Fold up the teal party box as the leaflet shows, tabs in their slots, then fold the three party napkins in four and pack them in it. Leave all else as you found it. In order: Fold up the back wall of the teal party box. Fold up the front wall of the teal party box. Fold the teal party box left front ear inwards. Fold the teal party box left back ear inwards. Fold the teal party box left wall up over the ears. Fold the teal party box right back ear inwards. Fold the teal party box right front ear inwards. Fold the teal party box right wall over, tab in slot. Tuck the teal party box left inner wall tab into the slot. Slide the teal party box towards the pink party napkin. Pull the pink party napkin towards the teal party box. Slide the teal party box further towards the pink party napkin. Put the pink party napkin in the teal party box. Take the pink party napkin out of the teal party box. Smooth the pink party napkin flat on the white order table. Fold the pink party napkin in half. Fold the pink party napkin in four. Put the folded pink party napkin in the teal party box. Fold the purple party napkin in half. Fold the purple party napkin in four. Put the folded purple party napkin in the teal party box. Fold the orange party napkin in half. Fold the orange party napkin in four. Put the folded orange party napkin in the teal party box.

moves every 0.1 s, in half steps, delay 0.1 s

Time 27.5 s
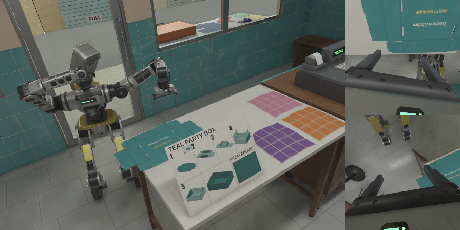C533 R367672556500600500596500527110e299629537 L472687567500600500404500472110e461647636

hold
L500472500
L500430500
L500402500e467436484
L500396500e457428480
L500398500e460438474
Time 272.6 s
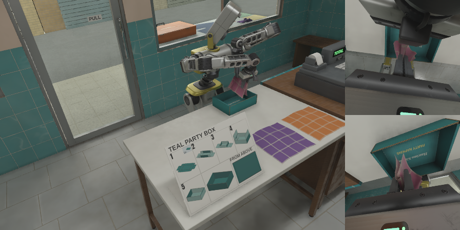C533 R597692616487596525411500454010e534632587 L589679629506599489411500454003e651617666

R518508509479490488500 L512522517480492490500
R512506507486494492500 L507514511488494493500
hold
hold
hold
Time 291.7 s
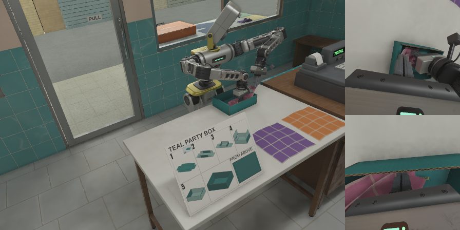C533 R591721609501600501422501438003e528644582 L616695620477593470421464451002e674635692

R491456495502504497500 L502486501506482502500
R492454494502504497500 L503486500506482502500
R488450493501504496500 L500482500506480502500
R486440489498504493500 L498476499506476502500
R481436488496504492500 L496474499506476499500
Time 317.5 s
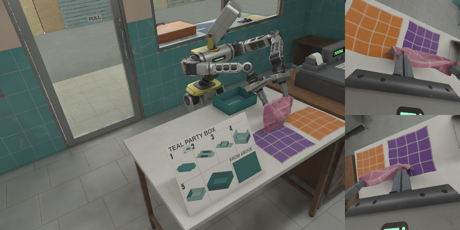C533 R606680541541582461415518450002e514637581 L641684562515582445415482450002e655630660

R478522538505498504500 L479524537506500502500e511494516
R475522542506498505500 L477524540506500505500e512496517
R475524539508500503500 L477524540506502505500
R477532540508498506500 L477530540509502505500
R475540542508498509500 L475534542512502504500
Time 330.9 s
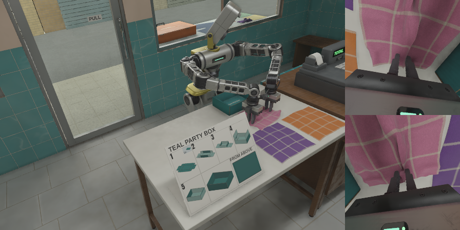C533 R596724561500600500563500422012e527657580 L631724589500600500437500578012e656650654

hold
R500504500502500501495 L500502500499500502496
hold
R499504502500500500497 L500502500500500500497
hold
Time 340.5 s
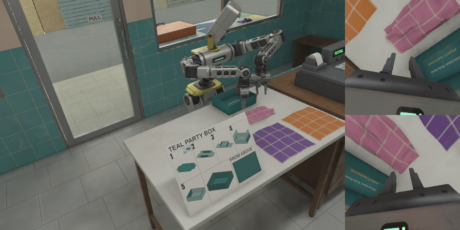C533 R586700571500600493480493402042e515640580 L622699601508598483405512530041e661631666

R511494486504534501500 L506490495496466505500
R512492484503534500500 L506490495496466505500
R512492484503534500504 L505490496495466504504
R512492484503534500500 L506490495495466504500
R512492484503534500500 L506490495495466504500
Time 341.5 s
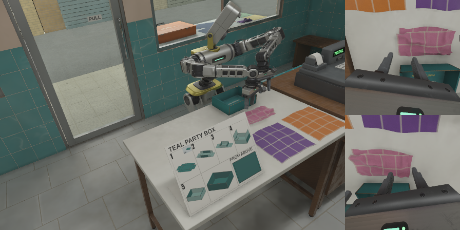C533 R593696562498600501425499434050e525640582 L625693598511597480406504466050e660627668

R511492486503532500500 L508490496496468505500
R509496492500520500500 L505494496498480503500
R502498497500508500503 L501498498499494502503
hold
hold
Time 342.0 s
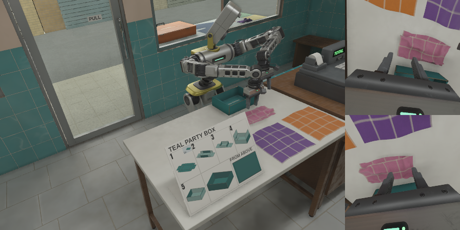C533 R594695560498600503414500450053e528640582 L626692597512597480414500449053e659626668

hold
hold
R518520506502498501500 L476522492498500499500
R535538514503498502500 L452544481e470508457
R542548517505500504500 L443554476e464512449
R541546516505502504500 L444552477e464516452
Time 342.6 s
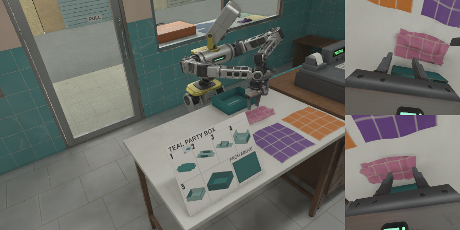C533 R599700562497600505414500449053e534644584 L620698595512597479414500449053e655628661

R541546519505500504500 L443552479
R541546519506500502500 L444550477498500499500
R542546517506500502500 L444550477
R538546517 L449552478
R524552511502500501500 L468556486
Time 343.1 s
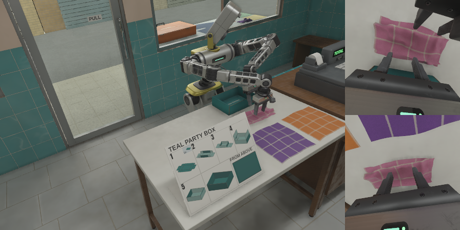C533 R611713567494599511414500449053e549653589 L604712589513597479414500449053e644635648

R508554503 L488554496e486524482
R501542498 L497542500
R500526500 L500526500
R500512500 L502512501
R500504500500500500497 L502504501500500500497
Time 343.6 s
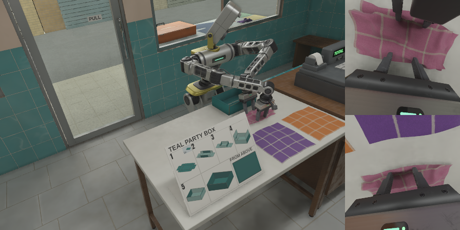C533 R613723567494599511414500449053e551658591 L601723588513597478414500449053e642640645

hold
hold
hold
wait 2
R500504500500500500492 L501502498500500500492
hold
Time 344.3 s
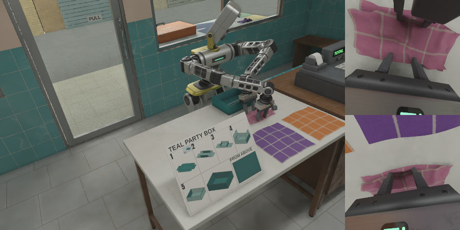C533 R613723567494599511414500449042e551658591 L602723588513597478414500449042e642640645

R498504499500500500492 L500502500500500500492
hold
hold
hold
R500504500500500500492 L500502500500500500492
hold
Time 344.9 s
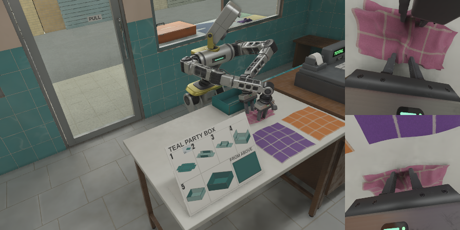C533 R613723567494599510414500449026e551658591 L602723588513597478414500449027e642640645

R500504500502500501492 L501502498500500500492
hold
R500504500500500500497 L500502500500500500497
hold
hold
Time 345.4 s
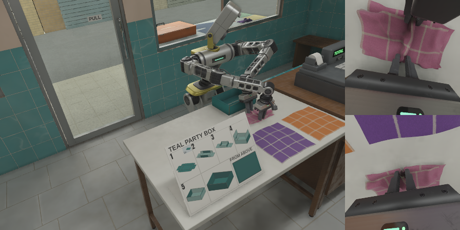C533 R613723567494599510414500449015e551658591 L602723588513597478414500449016e642640645

hold
R498504499502500501494 L498502499500500500493
hold
R499504502500500500496 L500502500500500500496
hold
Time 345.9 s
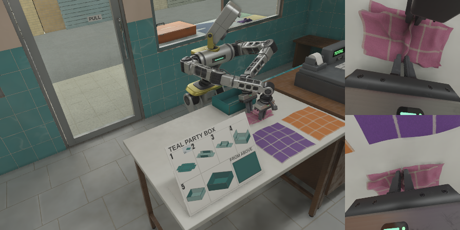C533 R613723567494599511414500449003e551658591 L602723588513597478414500449006e642640645

R498504499500500500497 L500502500500500500497
hold
hold
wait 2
R498494499 L500492500502502501500
R500484500500502500500 L500482500
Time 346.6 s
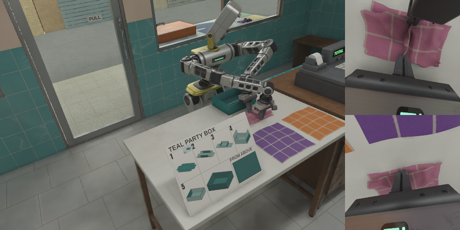C533 R612723567494599511414500449003e550658590 L602722588513597478414500450003e642640645

R501474498 L498476499500502500500
R502470501500502500500 L498472499
R500460500 L500460500
R500446500 L500446500
R500440500500498500500 L500438500e499466514
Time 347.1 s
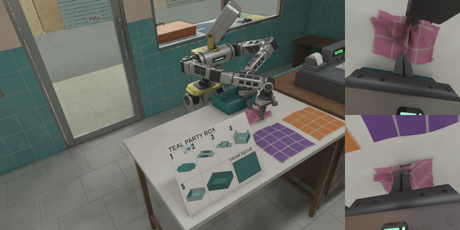C533 R613713567494599511413500451003e550653590 L601713587513597478413500450003e643635647

R500438500 L498438499500498500500
R502438501500498500500 L498440499
R502440501 L500440500
R500444503 L499442504
R496444505 L497444508
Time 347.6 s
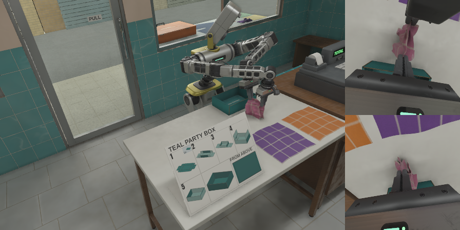C533 R613697568494599511414500449003e550645592 L601696588513597478414500450003e643627651

R495446506 L494446508e496472512
R495446506 L495448506e493472512
R494448508 L494448508e495476514
R497452508 L495452509e496480512
R498468503 L496468505
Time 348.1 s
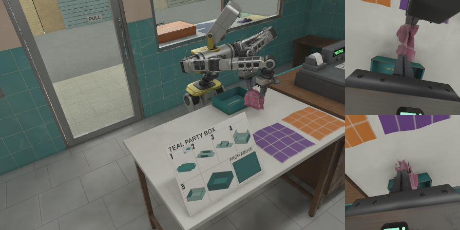C533 R611682570494599511414500449003e550638593 L600682590513597477414500450003e642621655

R499490502
hold
hold
hold
L500500500
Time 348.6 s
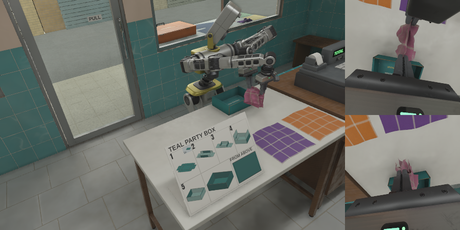C533 R611681570494599511414500449003e550637594 L600680590513597478414500450003e641620655

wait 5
R489486514 L491486515
R480472530 L480472530
R473464538 L472466536
R472470536e460470489 L473470538
R469482540 L471482541502498501500
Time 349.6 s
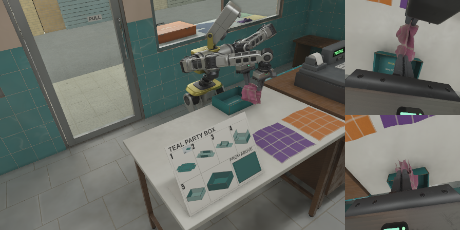C533 R607675576494599510414500449003e541632591 L595675596513596477414500450003e641616658

R467492546 L467494546
R466498547 L465498546e491480511
R466500544 L466498547e489478511
R465498546 L466500547
R466498547 L465500546
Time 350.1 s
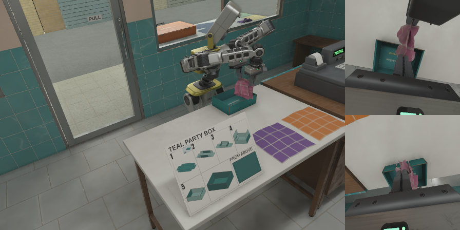C533 R598674588494599511414500449003e529628587 L587673608513597478414500449003e639611661

R466498547 L465498546
R467500546 L466498544
R469502540 L468502541
R470504532 L470506535
R472506529 L472506529
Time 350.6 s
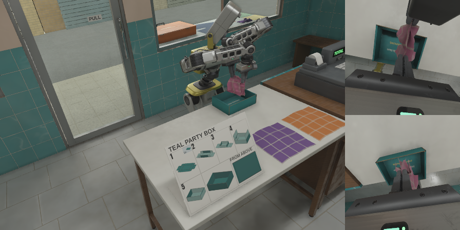C533 R589674600494599511414500449003e520626586 L578673620513597478414500449003e635608662

R474508528 L472508526e479488501
R474520510 L473522512
R473534492 L472536494
R472544481 L473542482
R473542482 L473542482
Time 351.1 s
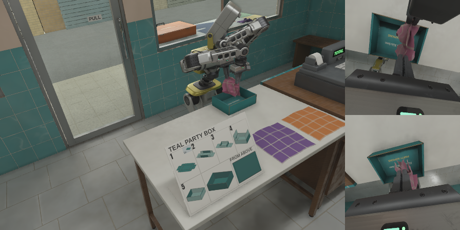C533 R582680603494599511414500449003e513629584 L570679623513597478414500449003e628608658

R477534487 L477534487
R481526488 L480526490
R483524489 L483522489
R485522491 L485522491
R494522495 L491522495
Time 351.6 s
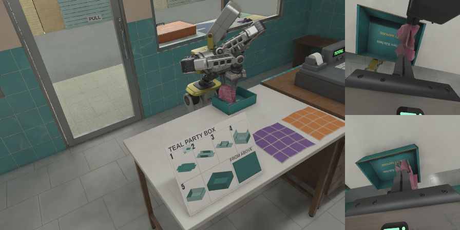C533 R576688600494599511414500449003e508634582 L565687619513597478414500449003e622611652

R502520501 L502520501
R506520502 L506520505
R508520503e510500500 L506520505
R514520508499500502500 L514520508499500502500
R522518514498500503500 L522518514498500503500
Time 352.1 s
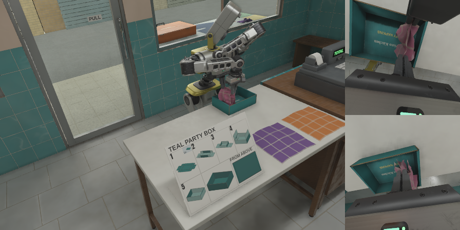C533 R577694600494599511414500449003e510635582 L565693620513597478414500449003e623613651

R528518516498500503500 L528518516499500504500e526496512
R528518516498500503500 L528518516499500504500
R526522515496500505500 L526520515496500505500
R526524515496500505500 L525524517496500505500
R526524515496500505500 L528526516498500506500
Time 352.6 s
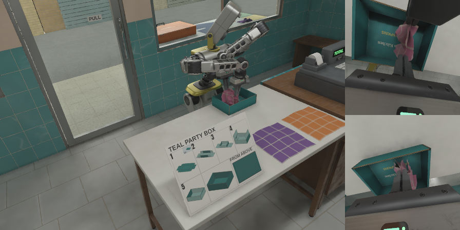C533 R584699604489599508414495449003e521636582 L572698624509596475414495449003e630613654

R526526515496500505500 L526524515498500506500
R525526514495500506500 L525526514496500505500
R523528513495500506500 L522528514496500505500
R520528513496500505500 L520528513497500508500
R520528513496500505500 L520528513497500508500
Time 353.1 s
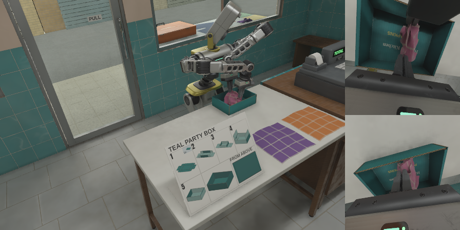C533 R590706608484599505414488450003e532638585 L579706628504596472415489449003e638615656

R523528513496500505500 L522528514496500505500
R525530514498498503500 L523528516498500503500
R525530514498498503500 L523530516498500503500
R525526514498500503500 L525528514498500503500
R520522513 L520522513e515508504
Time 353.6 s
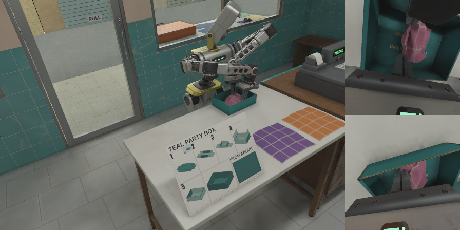C533 R597714612480598502415484449003e543642588 L585714632499595470415483450003e644619657

R515518509 L515518509e509506502
R512516507500500500500 L512516507e510506500
R512514507 L512516507e510510500
R509510505 L508508506e507506501
Le502502501
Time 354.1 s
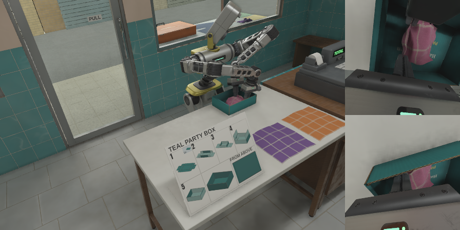C533 R601719614479598502415483450003e547645590 L589718634499595469415483450003e646621658

L500500500
hold
R500498500500500500510 L500500500500500500510
R500498500500500500508 L500500500500500500508
R502500501500500500509 L502500501500500500514
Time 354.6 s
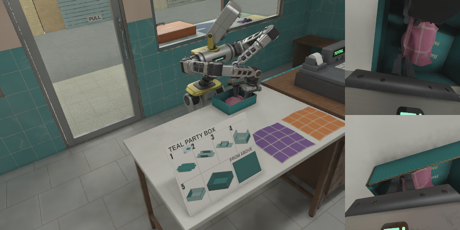C533 R601719614479598502415483450011e547645590 L589718634499595469415483450012e646621658

hold
R503500502500500500503 L503500502
R506498502 L505498504
R508494503502500497500 L508494503502500497500
R509488507505500494500 L511488506505500494500
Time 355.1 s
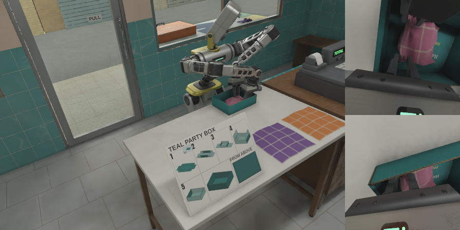C533 R602718615480598503415484450024e547645590 L591718635500595470415484450022e647621659

R511478509506500489500 L511478506506500489503
R509458505506500489500 L508458506506500489500
R504440501505500491503 L503440502505500491500e492454534
R498432499505500494500 L498432499505500494500e493456538
R494430498505500494503 L495432496505500494505
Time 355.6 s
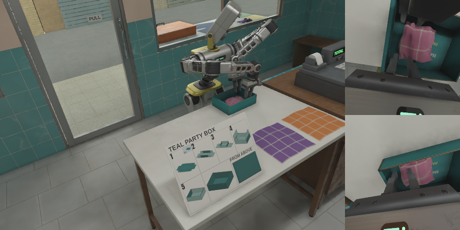C533 R604706616489599507414494449027e543640589 L592705636508596474414493449025e645611666

R491432495504500495500 L494432495504500495500
R492432494504500495503 L492432494504500495503
R494432495504500495500 L494432495504500495500
R494436495504500495500 L492436497502500494500
R494460498 L494460498501500496500
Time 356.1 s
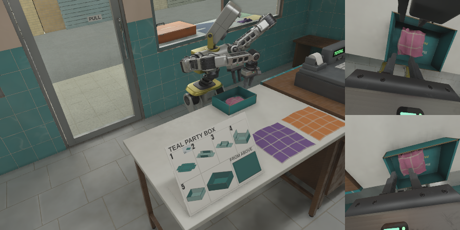C533 R602688615494599511414500449033e536632588 L590687635512597477414499449033e644605673

L498488499501500498500
hold
hold
hold
hold
R505506464492500497508 L516502492503512500503
